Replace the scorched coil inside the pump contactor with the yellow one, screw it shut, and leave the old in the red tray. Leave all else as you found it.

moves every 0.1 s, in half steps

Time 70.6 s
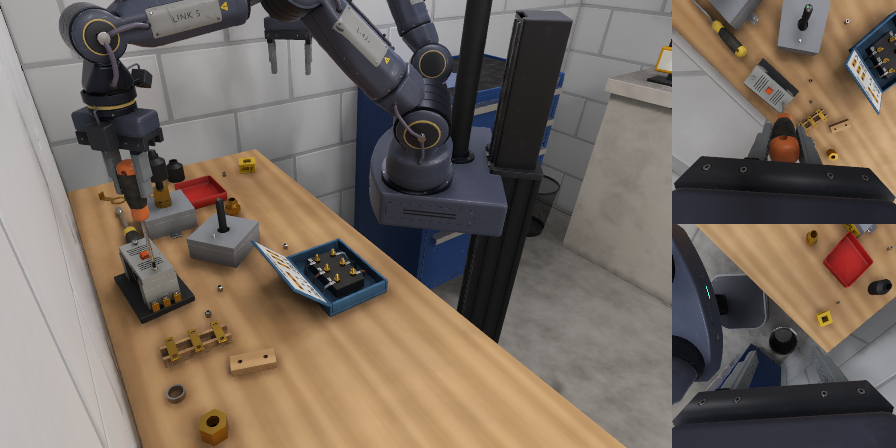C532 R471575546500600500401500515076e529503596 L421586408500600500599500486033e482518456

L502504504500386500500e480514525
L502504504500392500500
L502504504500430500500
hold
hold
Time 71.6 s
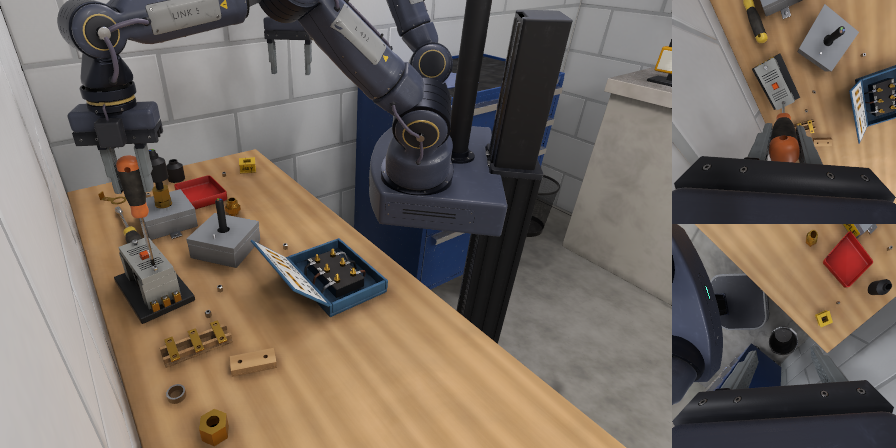C532 R471575545500600500401500515076e530503596 L421585408500600500600500503033e481518457

L500496500500612500500
L500498500500612500500
L500496500500610500500
L500496502500610500500
L500498502500612502500
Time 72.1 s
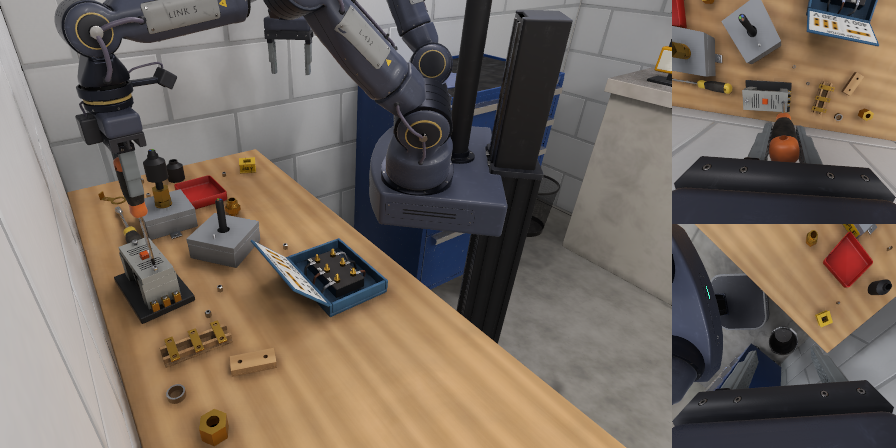C532 R471575545500600500401500515076e530503596 L420584408500600500552500415033e484516452

L500498502500612502500e505498486
L502498504500610500500
L502498504500612500500
L502496504500612500500
L502498504500612500500
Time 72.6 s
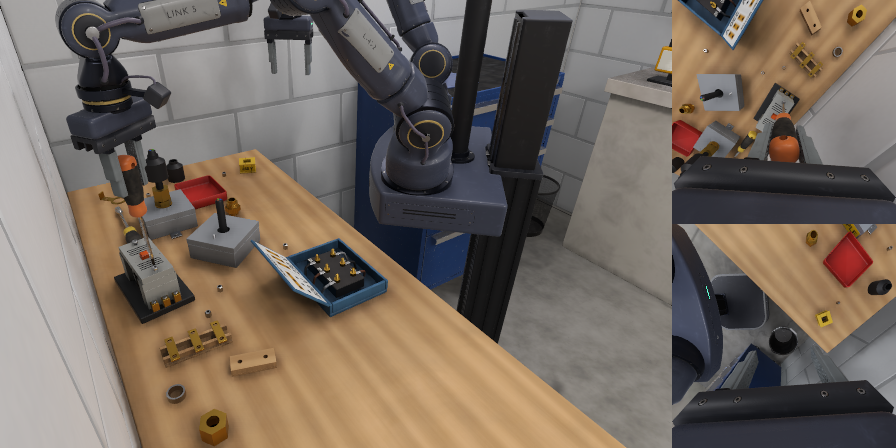C532 R471575545500600500401500515076e530503596 L420585408500600500452500413033e487515447

L502508504500612500500
L502516502500596502500
L502512502500518502500
L504506500500434500500e489504515
L502506498500396500500
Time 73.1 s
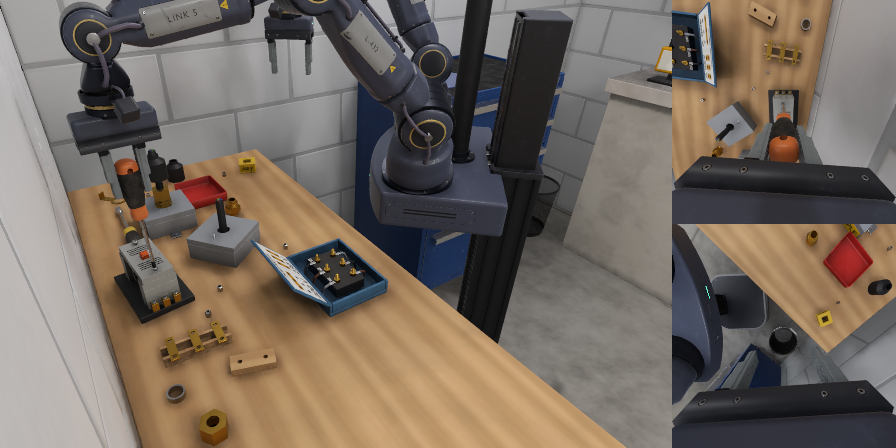C532 R471575545500600500401500515076e529503596 L420586408500600501423500436033e487515446

L502506498500388500500
L504506500500384500500
L504506500500386500500
L504506500500386498500
L504506500500386498500e482510525
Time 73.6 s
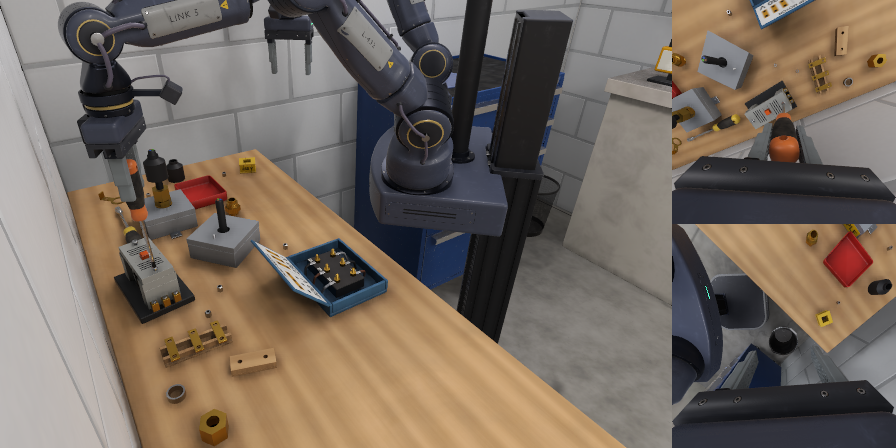C532 R471575546500600500401500515076e529503596 L420586408500600500517500401033e485516450

L504506502500388500500
L506506502500384500500
L504506502500386500500
L504506502500384500500
L504506504500386500500e482514525
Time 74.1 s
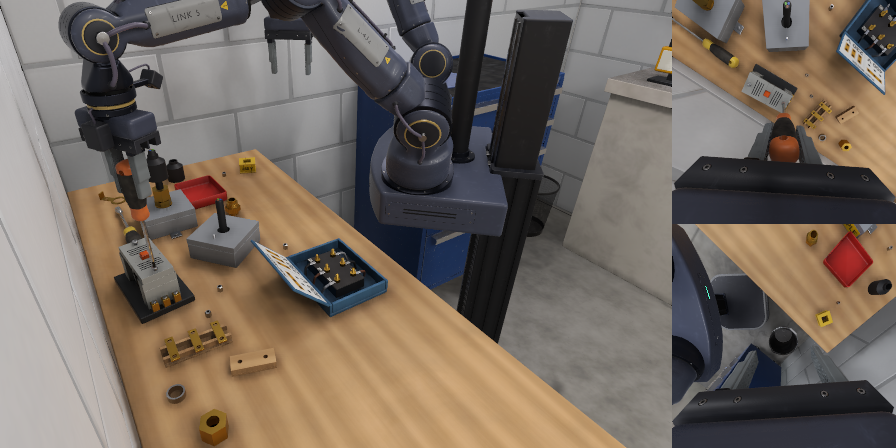C532 R471575546500600500401500515076e529503596 L421586408500600500594500466033e482517455

L504506504500386500500
L502506504500386500500
L502504504500400500500
L502494502500480500500
L502486498500564500500
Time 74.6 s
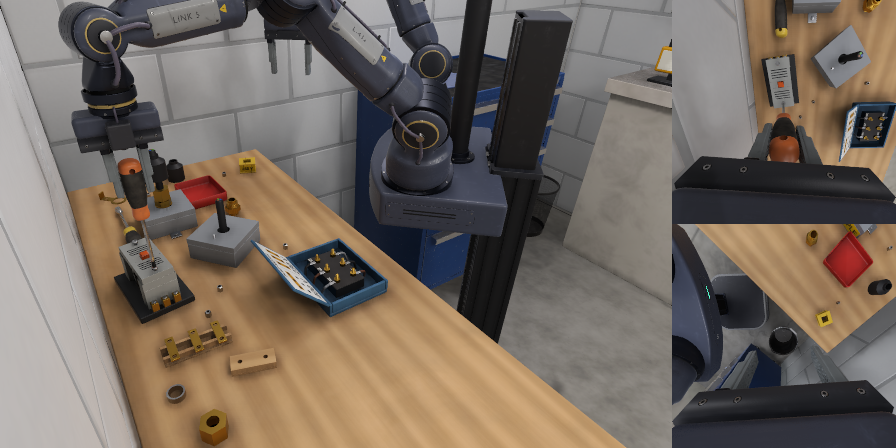C532 R471575546500600500401500515076e530503596 L421586408500600499592500539033e480519460

L502484498502602502500e509492483
L502490498502610502500e507494483
L500496500500610500500
L500498500498612500500
L500496502500612500500
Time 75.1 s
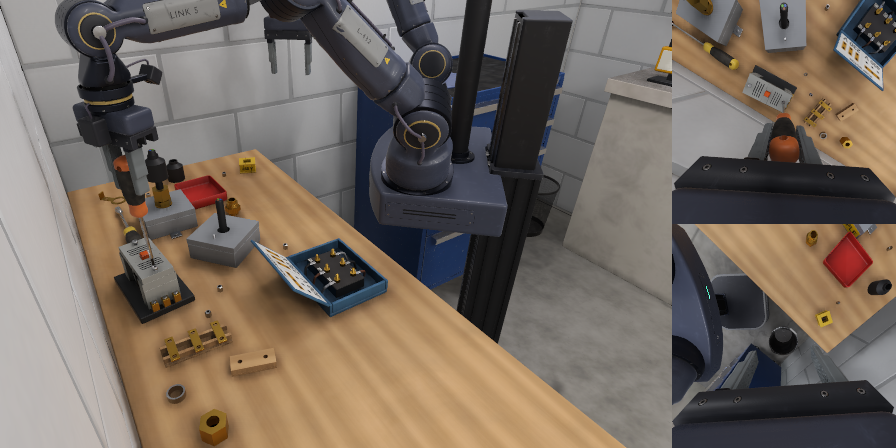C532 R471575545500600500401500515076e530503596 L420584407500600500583500444033e483517454

L500496502500612500500
L500498502500610500500
L500498502500610502500
L500498502500610502500e505498488
L502496504500614500500
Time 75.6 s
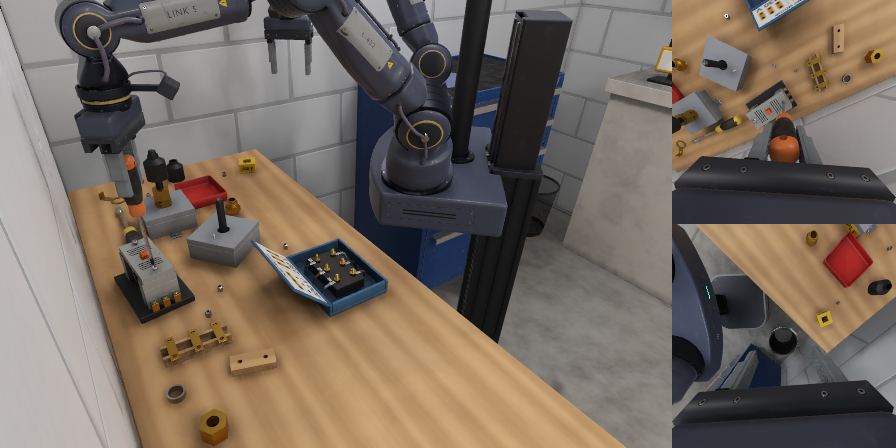C532 R471575545500600500401500515076e530503596 L420584408500600500491500400033e486516449

L502496504500612500500
L502498504500612500500
L504510504500608500500
L504518504500594502500
L502510500500516502500
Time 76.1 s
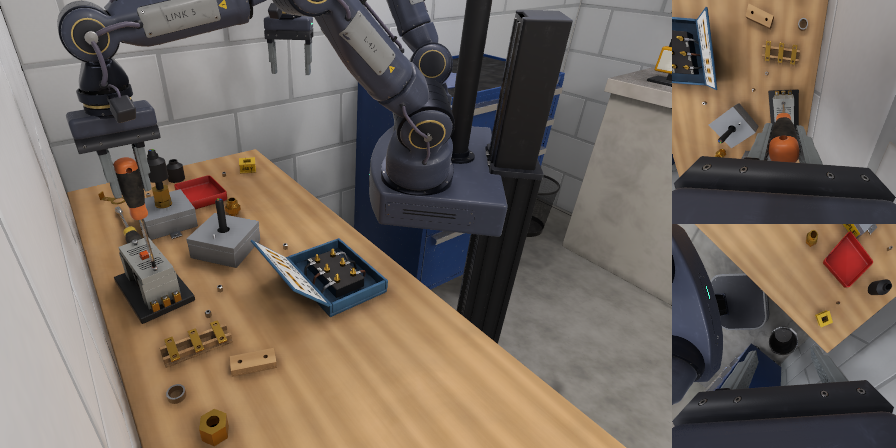C532 R471575545500600500401500515076e530503596 L420586408500600500411500453033e488515445

L502504498500436500500
L502504498500396500500e484506521
L504504500498386500500
L504504500498386500500
L504504500500388500500
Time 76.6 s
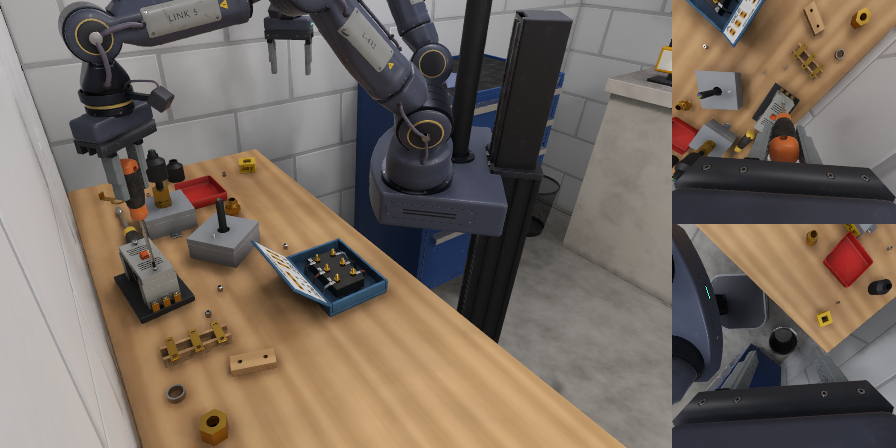C532 R471575546500600500401500515076e529503596 L420586408500600500474500403033e486515449

L504504498500386500500
L504504500500384500500
L504504500500386500500e482510523
L504504502500384500500
L504504502500388498500
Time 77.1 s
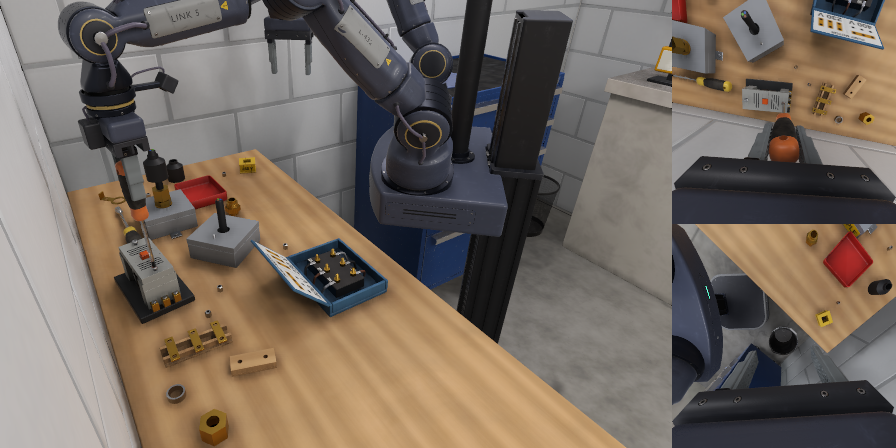C532 R471575546500600500401500515076e529503596 L421586408500600500571501430033e483517454

L504504502500384500500
L504504504500386500500
L504504504500386500500e482514525
L502504504500386500500
L502504504500392500500
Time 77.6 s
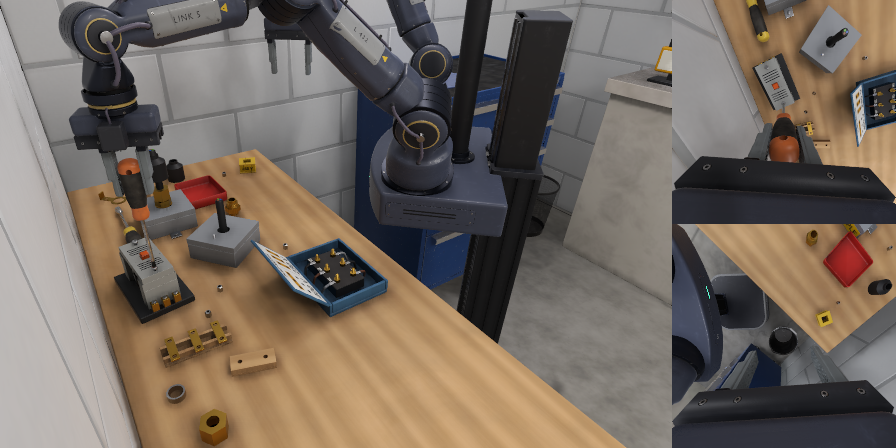C532 R471575546500600500401500515076e529503596 L421586408500600500596500528033e480519459

L502504504500432500500
L502504502
hold
hold
L502494500500544500500
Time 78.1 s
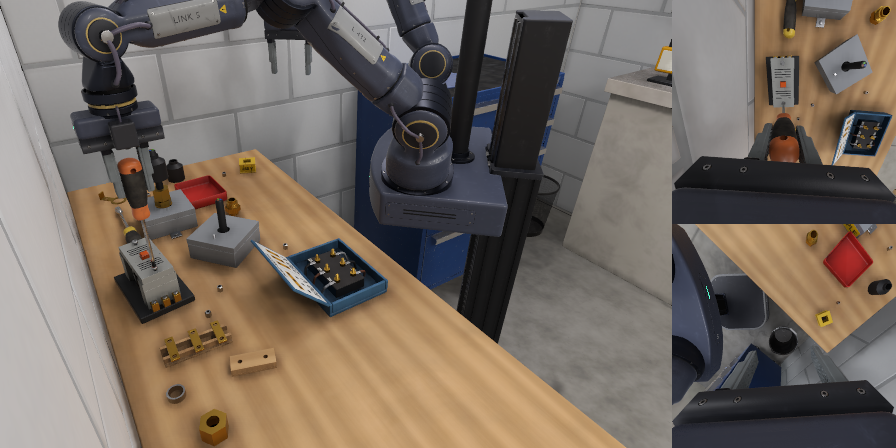C532 R471575546500600500401500515076e530503596 L421586408500600500584500554033e479520461

L500486498500590500500
L500484498500608500500e509490481
L502492498500610500500e507494485
L502496500500612500500e507494483
L500498502502612500500
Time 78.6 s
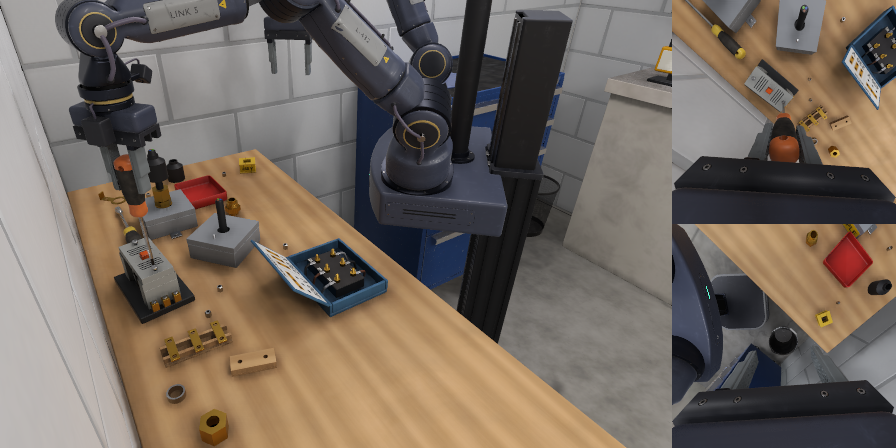C532 R471575545500600500401500515076e530503596 L420584408500600500592500461033e482517456

L500496502502610500500
L500496502500612502500
L500496502500610502500
L502498502500612500500e505500486
L502498502500610500500
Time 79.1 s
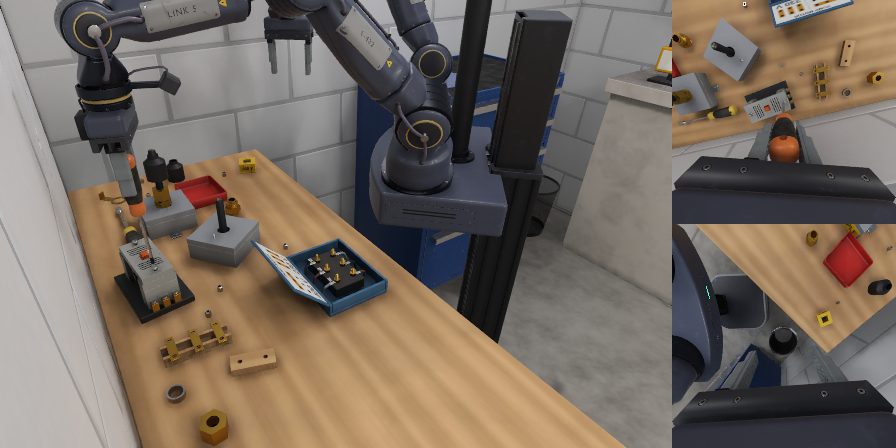C532 R471575545500600500401500515076e530503596 L420584408500600501513500401033e485516450

L502498504500612500500
L502496502500610502500
L502498504500612502500
L504508504500610500500
L504518504500604500500
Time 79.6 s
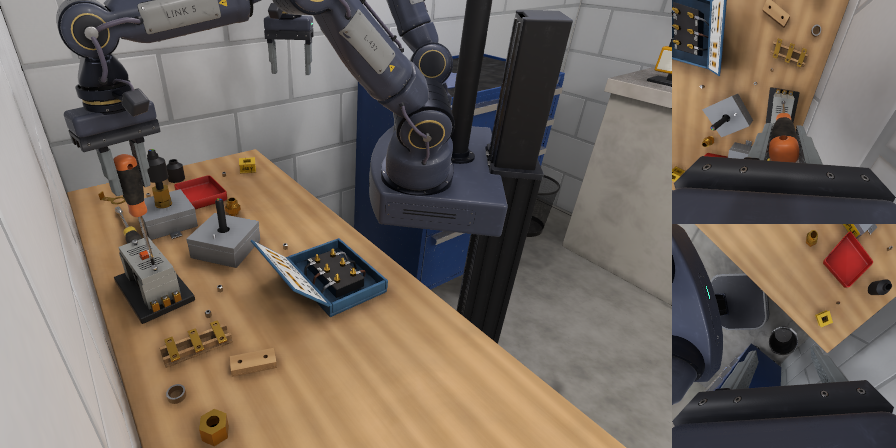C532 R471575545500600500401500515076e530503596 L420585408500600500420501439033e488515446

L502512502500566502500e498502496
L502506502500524500500
hold
hold
L504506500500452502500
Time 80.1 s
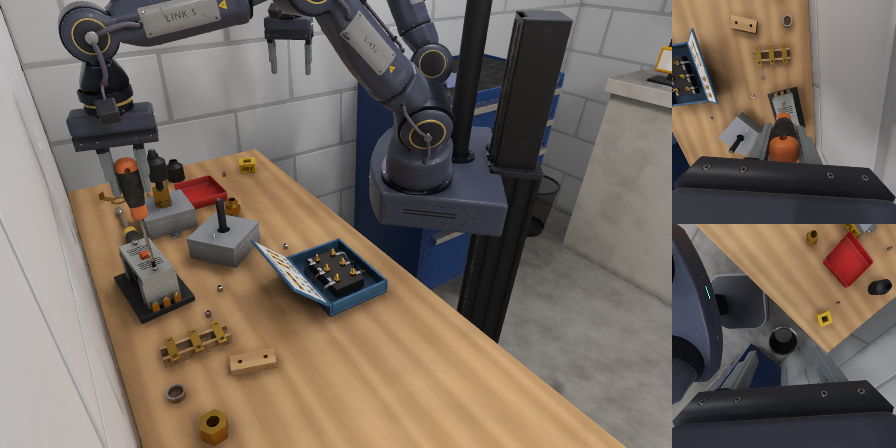C532 R471575546500600500401500515076e529503596 L420586409501600500406501466033e488515445

L504506498500404502500
L504506498500390500500
L502506500500388498500
L502506500500384498500
L504506500500386500500
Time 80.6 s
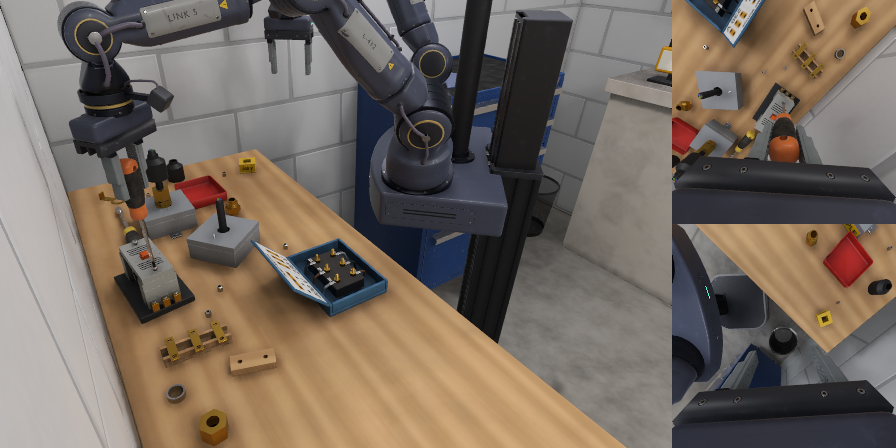C532 R471575546500600500401500515076e529503596 L420586408500600500474500403033e486516449

L504506500500386500500e484506525
L504506500500384500500
L502506502500386498500
L504506502500384500500
L504506502500386500500
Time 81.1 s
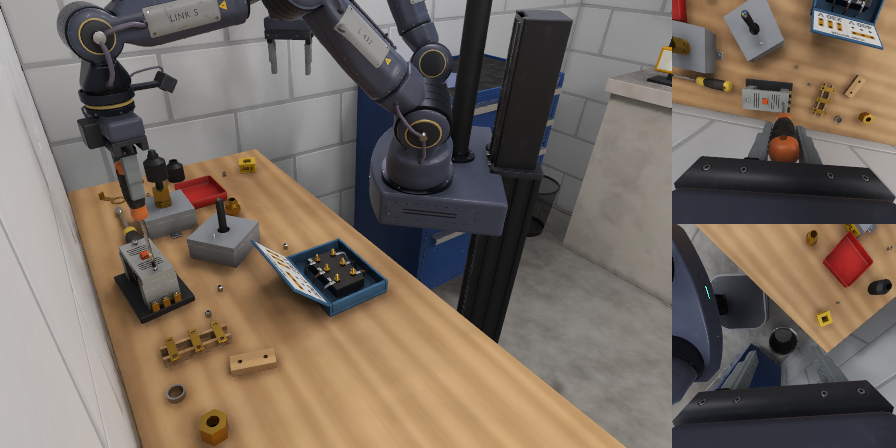C532 R471575546500600500401500515076e529503596 L420586408500600500571500430033e483517454

L504506502500386500500e482514523
L502506502500386500500
L502506502500386500500
L502506502500386500500
L502504502500400500500
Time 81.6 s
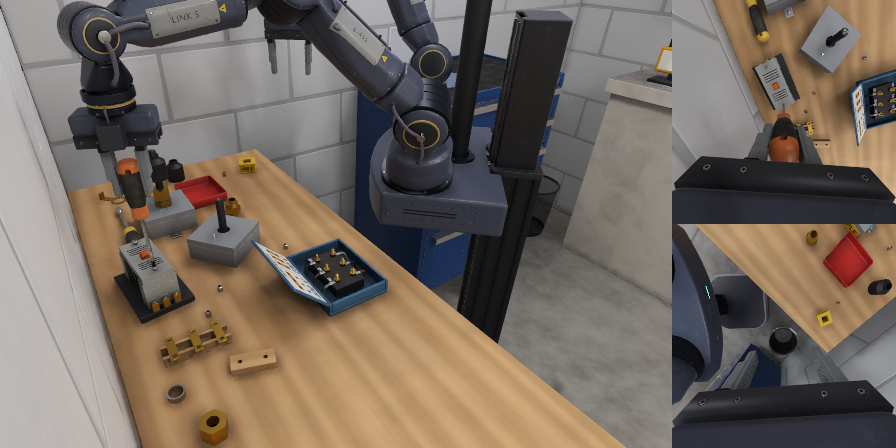C532 R471575546500600500401500515076e529503596 L421586408500600500596500527033e480519459

L502496502500478500500e493504510
L502486500500564502500
L502484500500602502500
L502490500500608500500
L500496500500612500500
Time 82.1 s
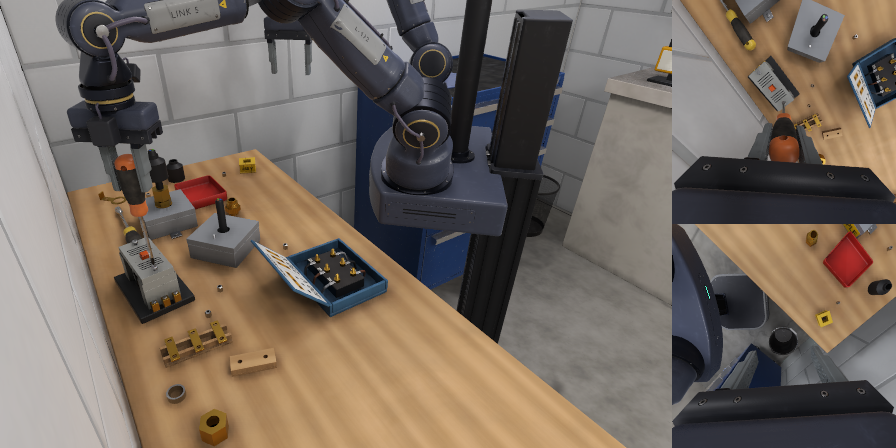C532 R471575545500600500401500515076e529503596 L421584408500600500598500482033e481518457

L500498500500612500500e507498483
L502496502500610500500
L502496504500610500500
L500496502500612500500
L500498502500612502500
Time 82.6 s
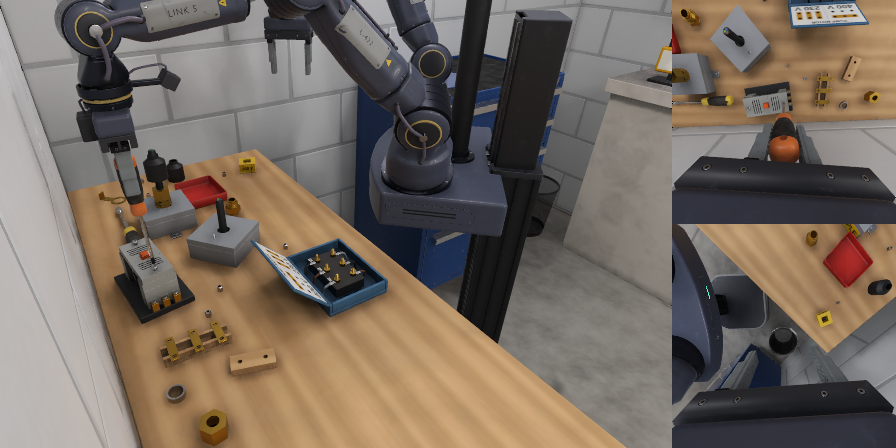C532 R471575545500600500401500515076e530503596 L420584408500600500532500405033e484516452

L502498502500610502500e507496486
L504498504500610500500
L504496504500612500500
L504498502500612500500
L504508502500612500500
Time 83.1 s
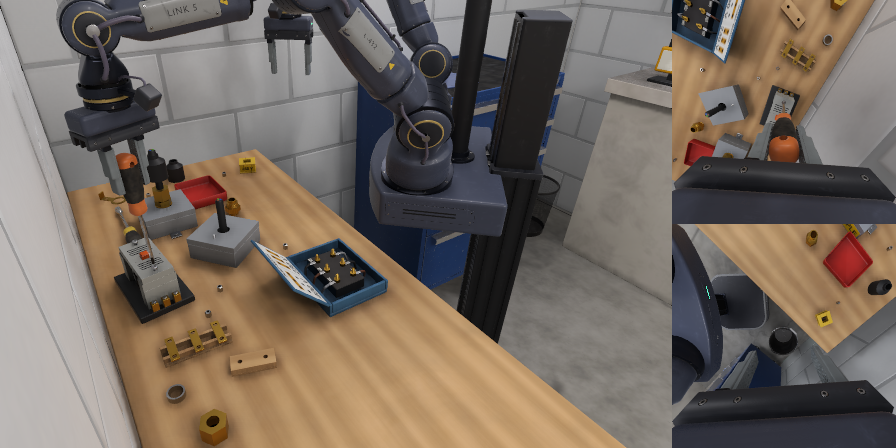C532 R471575545500600500401500515076e530503596 L420584408500600500434500425033e487515447

L502518502500594500500
L502512502500522500500
L504506500500440500500e489504515
L504506500500400500500
L502506500500394498500
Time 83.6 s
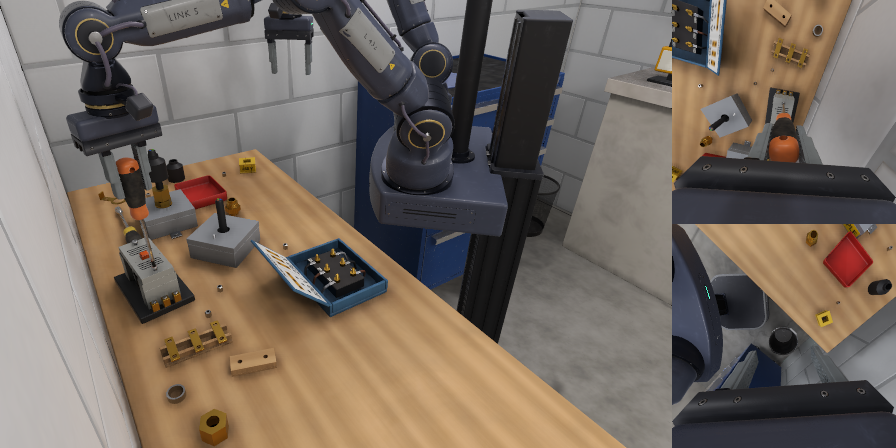C532 R471575546500600500401500515076e529503596 L420586408500600500436500424033e487515447

L502506500500392498500
L504506500500390500500
L504506500500390500500
L504506502500392500500e482510523
L502506502500394498500
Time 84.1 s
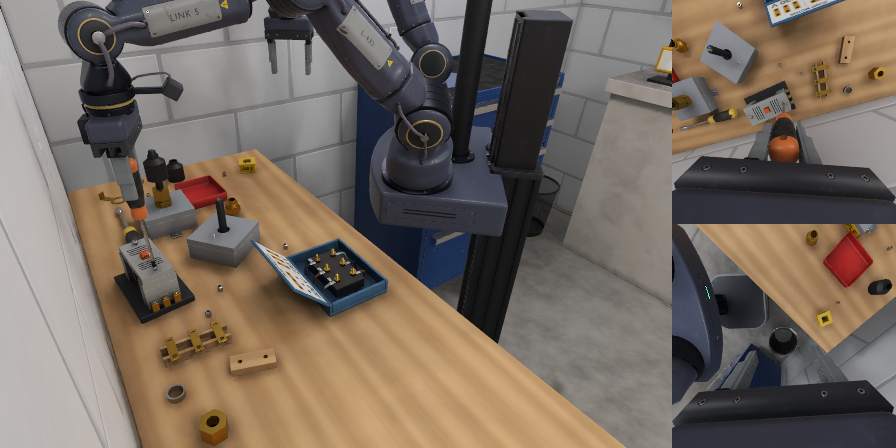C532 R471575546500600500401500515076e529503596 L420586408499600500528501404033e484516452

L502506502500390498500
L504506502500392500500
L504506502500392500500
L504506502500390500500
L504506502500398500500e482512523
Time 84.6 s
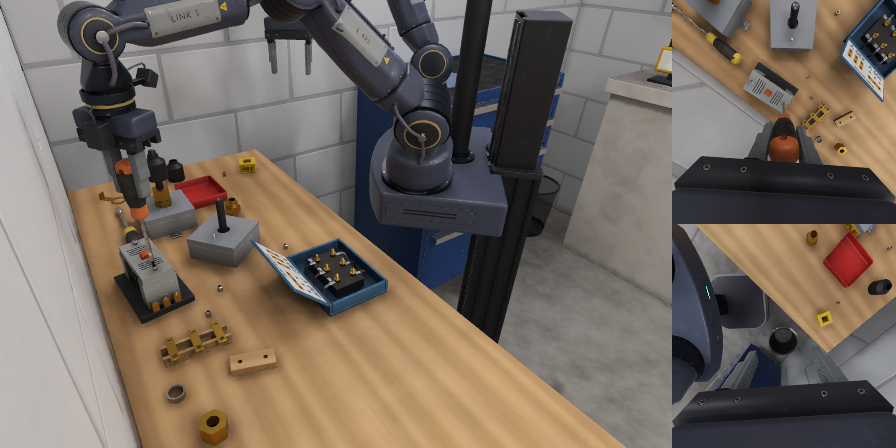C532 R471575546500600500401500515076e529503596 L421586408500600500596500472033e482518456

L502506502500436500500
L502506502500476500500
hold
hold
L502494500
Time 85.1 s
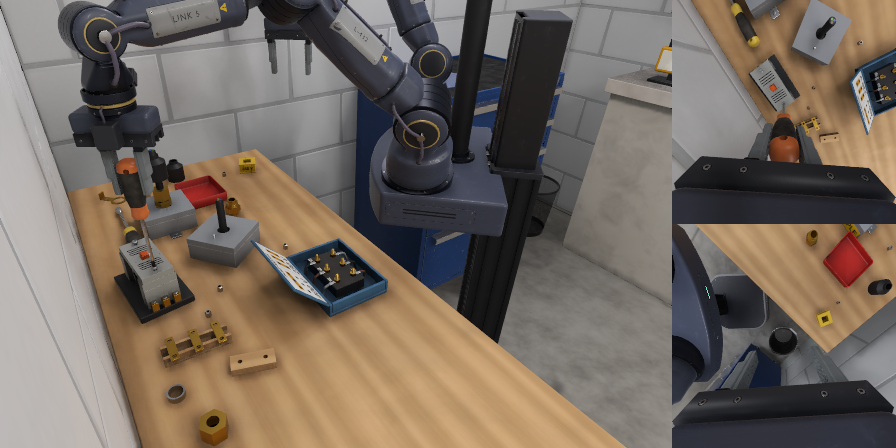C532 R471575546500600500401500515076e529503596 L421586408500600500600500500033e480519458

L502482500
L502464500
L502452502
L502452502500500500500
L502458502
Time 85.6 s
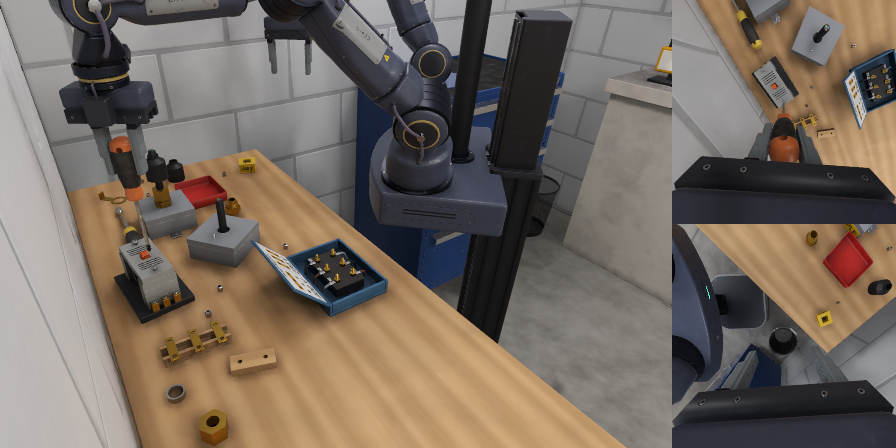C532 R471575545500600500401500515076e530503596 L420576408500600500600500500033e482518457

L504476502
L504490500
hold
hold
L502498502
B501501505
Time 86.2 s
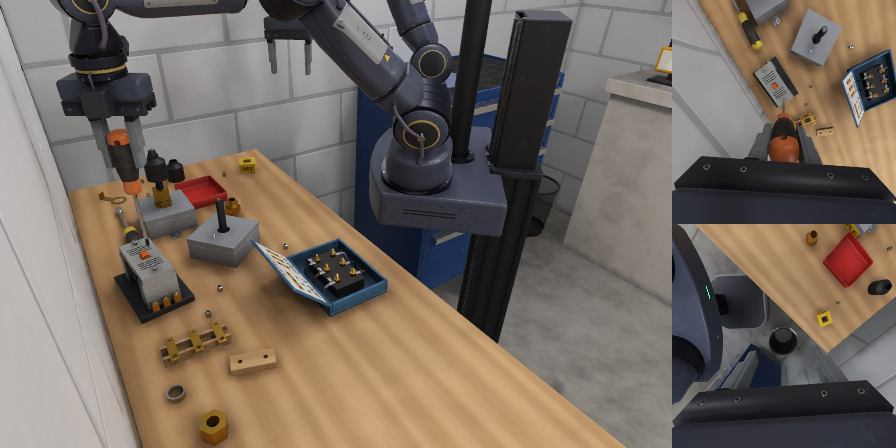C532 R471575545500600500401500515076e530503596 L420574408500600500600500500033e482517457

B501503515
B502506527
B503508537
B504510547
B504512555
